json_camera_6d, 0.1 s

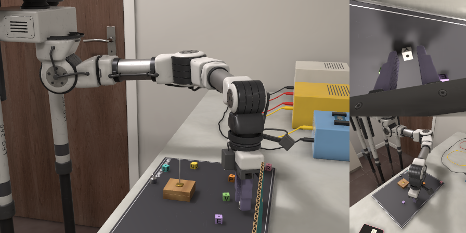R 143 176 963, 1 96 29, 14 29 -95, 28. Camera 482, 0 -96 -29
{"arm": {"position": [0.143, 0.176, 0.963], "rotation": [0.990, -0.048, 0.133, 0.141, 0.286, -0.948], "gripper": 0.028}}

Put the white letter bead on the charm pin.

{"arm": {"position": [0.143, 0.179, 0.964], "rotation": [0.990, -0.048, 0.133, 0.141, 0.285, -0.948], "gripper": 0.000}}
